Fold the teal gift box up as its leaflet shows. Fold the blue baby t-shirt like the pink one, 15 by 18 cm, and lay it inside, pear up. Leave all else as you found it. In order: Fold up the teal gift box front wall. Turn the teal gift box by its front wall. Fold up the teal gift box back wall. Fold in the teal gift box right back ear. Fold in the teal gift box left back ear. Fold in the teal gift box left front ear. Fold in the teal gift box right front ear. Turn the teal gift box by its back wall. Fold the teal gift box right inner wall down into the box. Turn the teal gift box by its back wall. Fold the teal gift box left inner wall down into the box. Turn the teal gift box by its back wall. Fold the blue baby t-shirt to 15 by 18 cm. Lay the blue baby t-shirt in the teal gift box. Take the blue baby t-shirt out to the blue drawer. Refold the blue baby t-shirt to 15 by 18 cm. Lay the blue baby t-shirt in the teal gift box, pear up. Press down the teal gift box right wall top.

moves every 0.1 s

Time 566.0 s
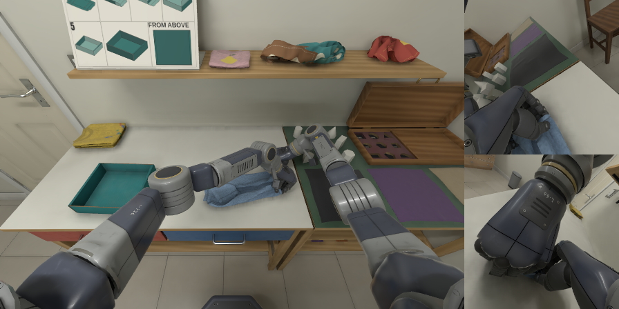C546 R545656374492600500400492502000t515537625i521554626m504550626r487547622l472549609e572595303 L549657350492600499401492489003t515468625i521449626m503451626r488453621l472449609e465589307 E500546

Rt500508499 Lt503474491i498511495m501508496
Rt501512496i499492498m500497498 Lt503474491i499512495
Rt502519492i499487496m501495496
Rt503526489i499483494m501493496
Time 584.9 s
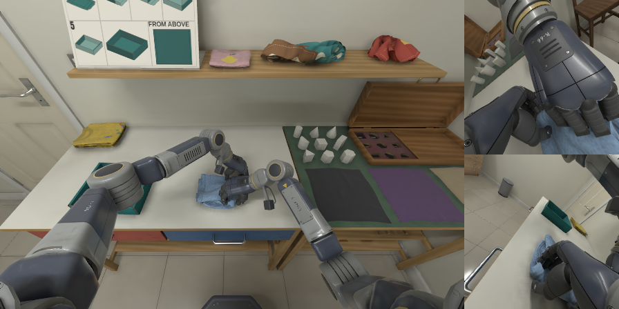C546 R500655336483599502402483508033t515523624i521571625m504571625r487571622l473573609e567627270 L502656362483599499402483493033t515478624i521429625m504430626r487429622l473427609e433588308 E500546

hold
Rm501501500
Rt500503500i500497500m501498500r500497500l500498500 Lt499498500i500502500m500503500r500503500l500502500
Rt500505500i500495500m500496500r500495500l500496500 Lt500495500i500505500m500506500r500506500l500505500
Ri500495500r500495500l500496500
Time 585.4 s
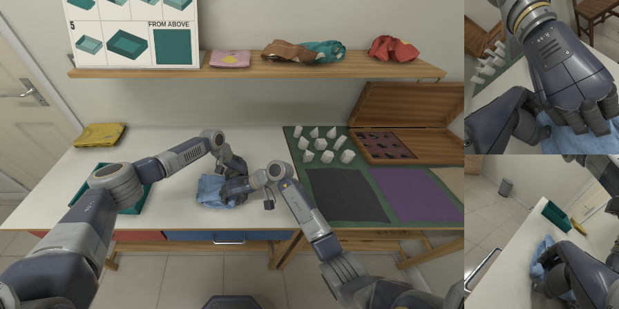C546 R500656337483598502402483508027t515526624i521568625m504569625r487568622l473570609e567627270 L502656362483599499402483493028t515476624i521433625m504434626r487433622l472430609e433588308 E500546

Rt500505500i500495500m500496501r500495500l500495500 Lt500495500i500505500m500506500r500506500l500505500
Rt500504500i500495500m500496501r500495500l500495500 Lt500495500i500505500m500506500r500506500l500506500
Rt500504500i500494500m500495500r500495500l500494500 Lt500495500i500505500m500506500r500506500
Rt500504500i500494500m500494500r500495500l500494500 Lt500494500i500505500m500506500r500506500l500506500
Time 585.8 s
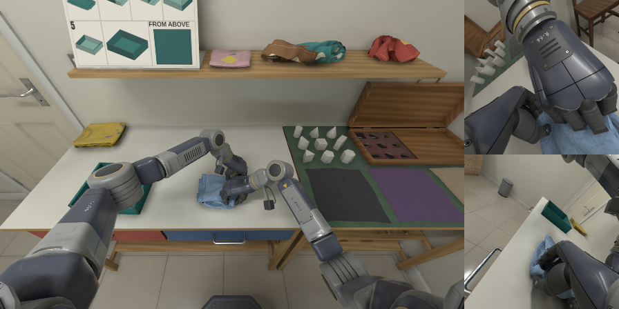C546 R500655337483598502402482508018t515531624i521562626m504566626r487562622l473564610e567627270 L502656362483599499402483493020t515474625i521438626m504440626r487440622l472437609e433588308 E500546

Rt500505500i500494500m500494500r500495500l500494500 L500501499t500493500i500506500m500507500r500506500l500506500
Rt500505500i500494500m500495500r500495500l500494500 Lt500492499i500506500m500507499r500506499l500506500
Rt500505500i500493500m500494500r500495500l500494500 Lt500497499i500506500m501507499r500506499l500506500
Rt501506500i500492499m500494500r500494500l500494500 Li500507499m501507499r500506500l500506500
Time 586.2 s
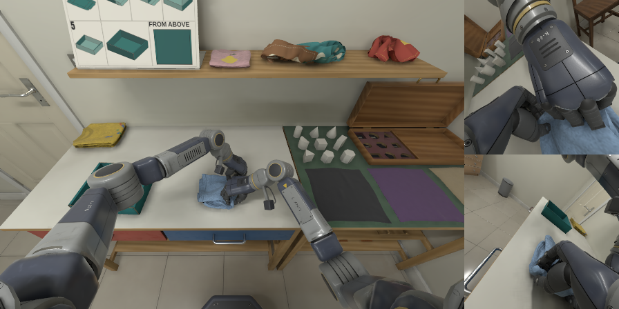C546 R500655337483598502402483508010t514534625i521557627m504560626r487556622l472556610e567627270 L502656362483598499402483493011t514472625i521444626m504448626r487448621l472444610e433588308 E500546

Rt501507499i500491498m500494499r500494500l500494500 Li500508499r500505500l500506500
Rt501508499i500491498m500494500r500494500l500494500 Li500507499m500505500r500505500l500506500
Rt501504499i499496499m500494500r500494500 Li500507498
Rm500494500 Lt501489498m500503498
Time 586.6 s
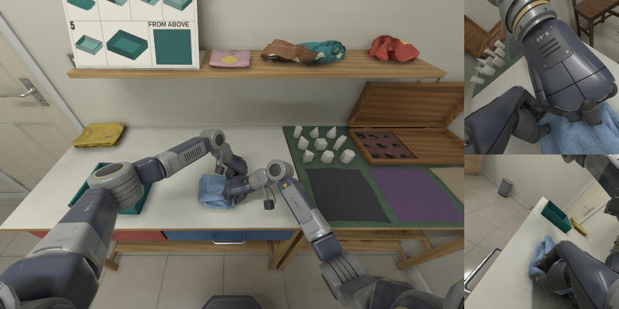C546 R500655337483598502402482508006t515533626i522553626m504555626r487549622l472550610e567627270 L502656362483599499402483493008t514474625i521450625m504451627r487453622l472451610e433588308 E500546

Rt501513496i499492497m500497498 Lt502480495i499509497m500505497
Rt502523493i499489496m501496497 Lt503472491i498511495m500506496
Rt503530489i499485494m501495496 Li498512495m501507496
Ri498486494
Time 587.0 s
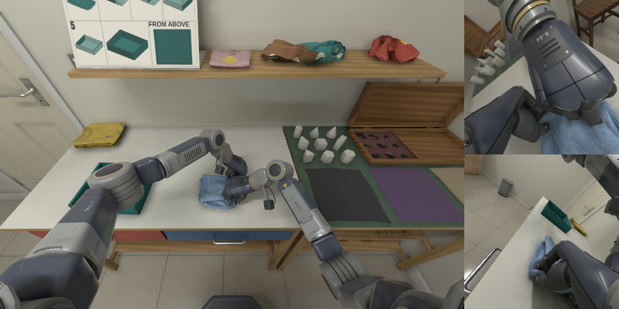C546 R500655337483598502402483508003t514535626i524550626m504555625r487548622l473549610e567627270 L502656362483598499402483493004t514470624i520450625m504451626r487453622l472451610e433588308 E500546

hold
Lt503475492i500513495m500508496
hold
Lt503474491
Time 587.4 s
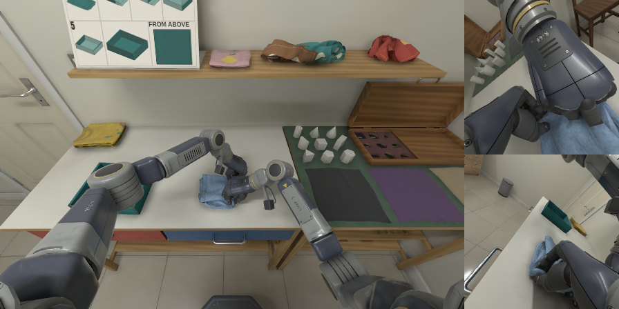C546 R500655337483598502402483508003t513536625i520553626m504556625r487548623l473549610e567627270 L502656362483599499402483493004t514470625i522451625m503451626r487453622l472451610e433588308 E500546

Lt503473491i498513494
R500499499 L499498499
R499495498500500499500 L498494499500500499500
R498490498500501498500 L497490499500500498500t503473491
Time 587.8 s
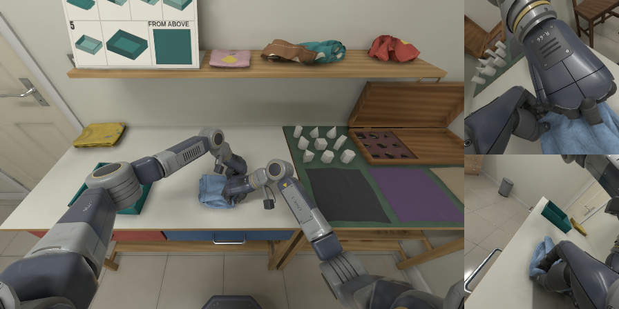C546 R499654336484599502402484509003t513537625i519553626m504556625r487548622l473549610e567627270 L502654361484599499402484493003t515469625i526451625m502451626r487453622l472451610e432587308 E500546

R497487498 L496486499500499498500i494512495
R497486499500501498500 L496485499500499498500e492493500
R497485499500501498500 L496485499500499498500i495514494e492492500
R496485498499502498500 L495485500500498497500
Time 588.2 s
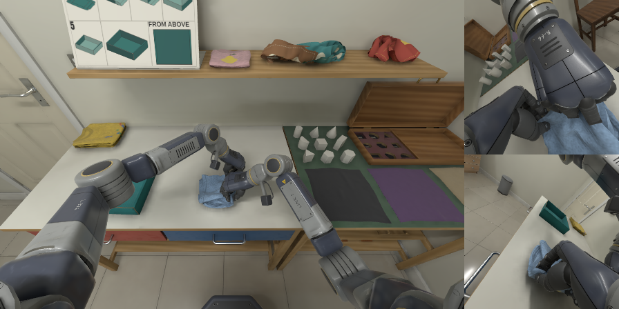C546 R498648336487599501401486511003t513537625i519553626m504556625r487548622l473549610e567626272 L500648361487599499401487491003t515469625i526452625m502450627r487453622l472451610e428585308 E500546

R496485498499502498500 L495485499500497497500
R495485499500502498500 L494485499501497497500i493511495
R495486499500502498500 L493485499501498497500
R495486499500502498500 L493486499500497496500
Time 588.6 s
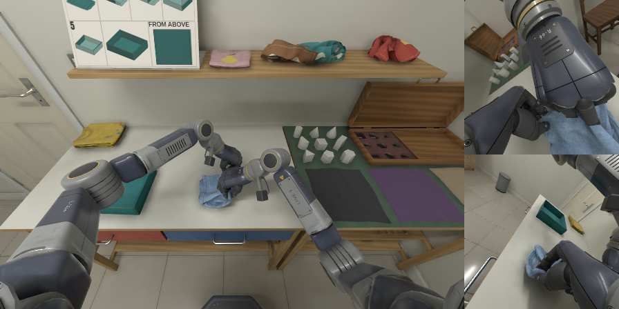C546 R496642336490599501401490514003t512537625i519553626m504556625r487548622l472549610e567624276 L498642361492600499401492487003t514469625i523450626m502450627r487453622l472451610e423584306 E500546

R495486499500502498500 L494486499500497497500i496514494
R495487498500502498500 L495487499500498497500
R496487498500502498500 L495488500501498497500
R497490498500502498500 L497491499501498498500t503473491
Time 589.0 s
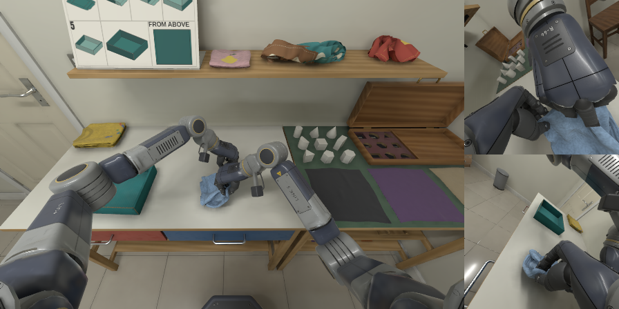C546 R494636336493600501402493517003t512537625i519553626m504556625r487548622l472549610e566622279 L495637362496600500402496483003t514469625i525451625m502450627r487453622l472451610e419584304 E500546

L498495499
R500499499
Lt503473490
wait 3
R500500499
hold
hold
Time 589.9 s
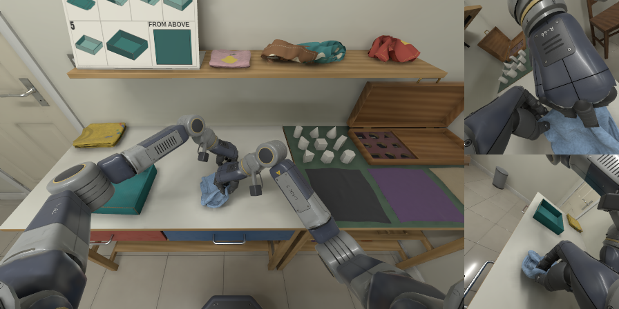C546 R494636336494600502402493517003t512537625i519553626m504556625r487548622l472549610e566621280 L495636362497600500402497482003t514468625i525450626m502450627r487453622l472451610e418584304 E500546

R499492499 L499492499500500499500
R497484499499500499500 L497484500e496491501
R496480499 L495480500500499499500
R496480499500501499500 L495480499500499499500
